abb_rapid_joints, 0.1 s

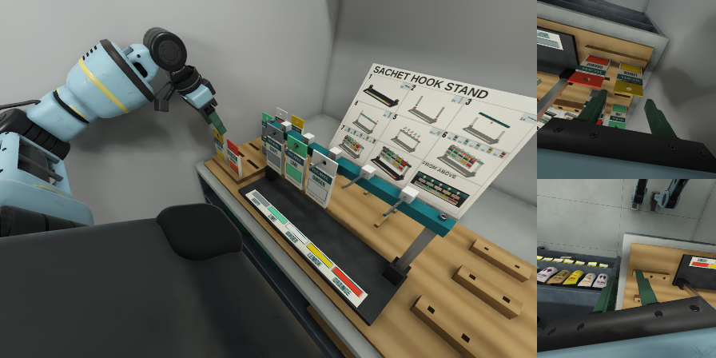R joints 119 38 -60 120 -73 115 -114, 392 -163 1069, 0 0 -100, -34 94 0, 32. L joints 148 102 -98 106 88 -89 4, 401 592 1015, 38 0 -93, 0 100 0, 66. Torso joints 387. Base. Head 51 41. Camera 174 66 1297, 47 58 -66, 78 -63 0
T_ROB_R: MoveAbsJ [119.4,37.8,-60.5,120.2,-73.2,115.1,-113.7], vmax, fine, tool0;
T_ROB_R: g_MoveTo 32.4;
T_ROB_L: MoveAbsJ [147.9,101.8,-98.1,105.9,88.2,-89.5,3.8], vmax, fine, tool0;
T_ROB_L: g_MoveTo 65.7;
Set_torso [387.0];
Set_base [0.0,0.0,0.0];
Set_head [51.3,41.5];

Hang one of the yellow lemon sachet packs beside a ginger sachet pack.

T_ROB_L: MoveAbsJ [147.0,102.7,-98.4,106.2,87.8,-88.4,3.3], vmax, fine, tool0;
Set_base [0.0,-0.2,0.0];
Set_head [51.2,41.5];
